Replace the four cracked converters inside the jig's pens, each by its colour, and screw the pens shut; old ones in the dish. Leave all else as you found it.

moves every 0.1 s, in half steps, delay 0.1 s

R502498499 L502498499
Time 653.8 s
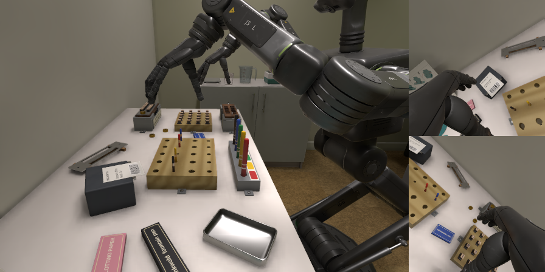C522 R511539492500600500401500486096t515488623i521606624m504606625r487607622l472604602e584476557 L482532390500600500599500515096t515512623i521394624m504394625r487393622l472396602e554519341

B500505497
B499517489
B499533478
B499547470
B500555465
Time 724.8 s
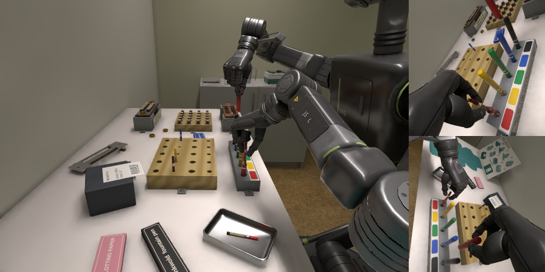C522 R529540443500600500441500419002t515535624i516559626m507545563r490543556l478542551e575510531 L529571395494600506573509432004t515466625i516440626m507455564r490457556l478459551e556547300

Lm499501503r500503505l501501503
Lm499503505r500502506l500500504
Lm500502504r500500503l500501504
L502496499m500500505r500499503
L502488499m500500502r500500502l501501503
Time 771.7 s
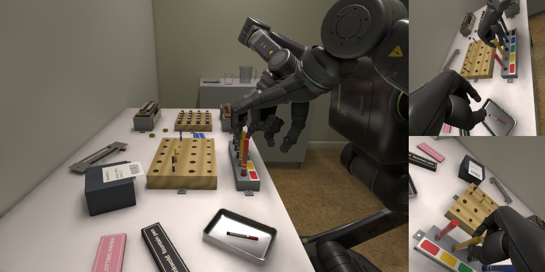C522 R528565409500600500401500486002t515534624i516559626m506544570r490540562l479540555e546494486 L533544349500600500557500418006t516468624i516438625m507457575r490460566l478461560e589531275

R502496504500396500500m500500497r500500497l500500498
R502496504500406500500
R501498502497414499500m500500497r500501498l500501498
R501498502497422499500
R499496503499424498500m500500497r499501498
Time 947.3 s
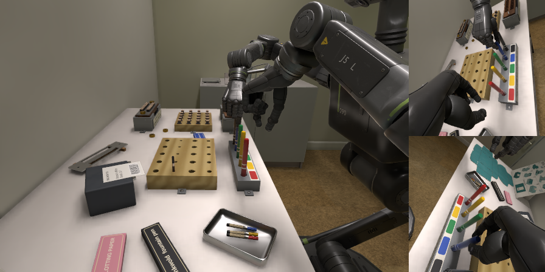C522 R529565436500600500472500404002t515535624i516559626m507544565r491540558l479540552e570507527 L534544376500600500557500417006t515468625i515439625m507456575r491459566l479461560e566529288

R504498500500576500500m500501498r499501499l500501499
R504498500500574500500e499476487
R502500499500578500500
R500498500500584500500t503509497r500502499
R502498499500590500500
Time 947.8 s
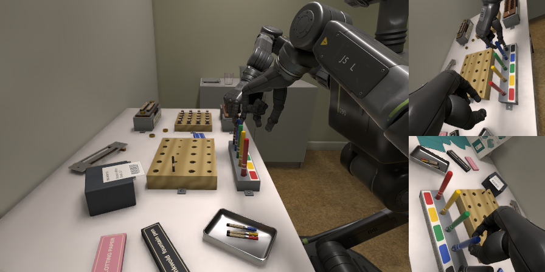C522 R529565436500600500418500443002t514535624i516559626m507545563r490541557l478541551e572498525 L534544376500600500557500418006t515468625i515439625m507456575r491459566l479461560e565529288

R502498499500600500500
R501498497500608500500e435458402
R501498497502616499500
R500498500502618499500e441466378
R502498499502618499500
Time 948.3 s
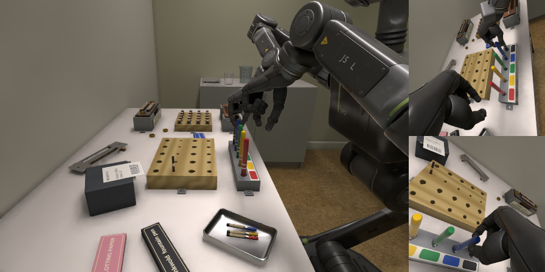C522 R529565436500600499405500530002t515535624i516559626m507545563r490543556l478541551e558489506 L534544376500600500557500418006t515468625i515439625m507456575r491459566l479461560e565529288

R502498499502620499500e459488398
R502498499502618499500e472488407
R502498499502608499500t502507498i501494498e492472416
R502498499502566499500t501502500i500498500
Rt500499500i500501500
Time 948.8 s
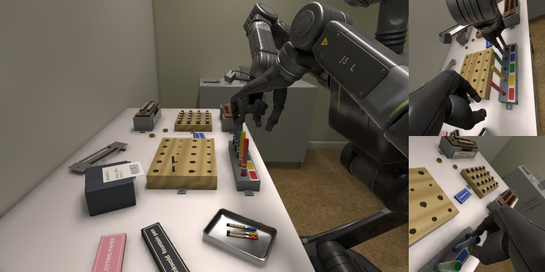C522 R529565436499600500472500596003t515534624i516559626m507545563r490543556l478541551e550484481 L534544376500600500557500418006t515468625i515439625m507456575r491459566l479461560e565529288

R503498501499500498500t501498500i500501500
R503498501499486498500i500502500e504494503
R503498501499448498500t501498500i500502500
R503498501499408498500t500497500i500503500
R505500502500388500500t500498500m500500502r500499502l500499502e527498576
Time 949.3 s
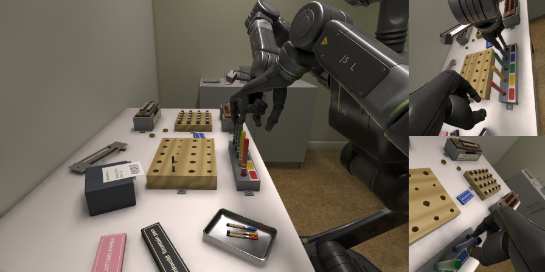C522 R528565436500600500461500592006t515532624i516562626m507545563r490543556l478541551e552482481 L534544376500600500557500417006t515468625i515439625m507456575r491459566l479461560e566529288

R504498503500382500500i499501500m500499507r500498506l500498505
R503498501500384500500m500500506r500499505l500499504e542516604
R501498502500382500500m499500503r500499503
R503498501500386500500i500500499m499498504r500500502l501499503e556542620
R501498502498390501500m500498504r500500502
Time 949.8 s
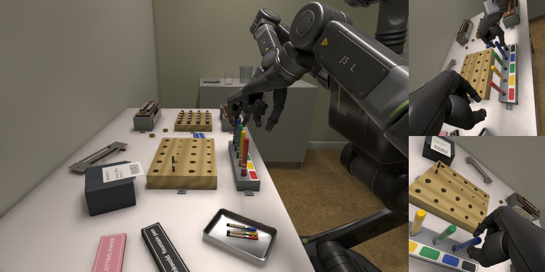C522 R529565436500600501400500504009t515530624i515564626m506544569r490541561l478540555e561485505 L534544376500600500557500418006t515468625i515439625m507456575r491459566l479461560e565529288

R501498502498404501500m500499504r500500502l501499503e555528576
R501500502498416501500r500500502
R500496500499422498500m500501502r500500502
R501498502499424498500r500500502l500500501
R498496501498428501500e502544523
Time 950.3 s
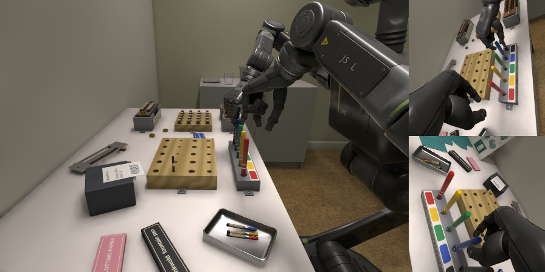C522 R529565436501600501427501431008t515530624i516564625m506543574r490541565l479539559e572493523 L534544376500600500557500418006t515468625i515439625m507456575r491459566l479461560e565529288

R500498500499428503500r500499501
R503498501500426500500
R503498501500422500500
R502498499500418500500
R502500499500408500500
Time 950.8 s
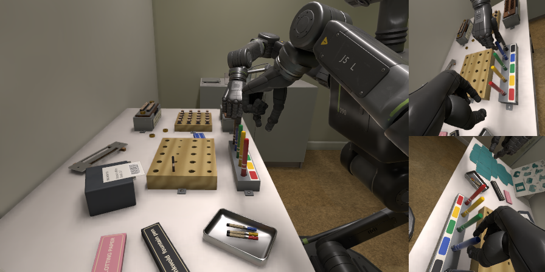C522 R529565436500600500478501403008t515530624i516564625m507544574r490540566l479539559e570505526 L534544376500600500557500417006t515468625i515439625m507456575r491459566l479461560e566529288

R502498499500394500500e439532454
R502498499498384501500
R502498499498382501500e430516425
R503500501500382500500
R502498499501382502500e438504410
